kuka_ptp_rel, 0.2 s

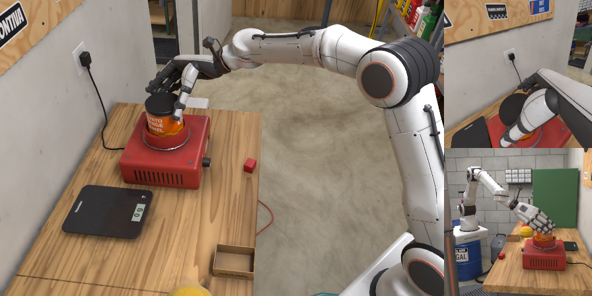R joints 95 31 81 -104 -46 166, 194 -761 1118, 71 -6 -70, -8 -100 0, 136, tips 21 -13 176, 30 144 179, 6 147 178, -18 145 173, -39 144 147. Torso joints 538. Camera 588 4 1705, -46 -58 -68, -78 62 1

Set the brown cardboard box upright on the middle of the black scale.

PTP_REL {A1 1.02, A2 -2.52, A3 -1.44, A4 -2.81, A5 -4.20, A6 4.55}
GRIP(134.8)
SET_middle({middle_x -0.2, middle_y -1.0, middle_z 0.0})
SET_ring({ring_x 0.9, ring_y 0.6, ring_z 0.1})
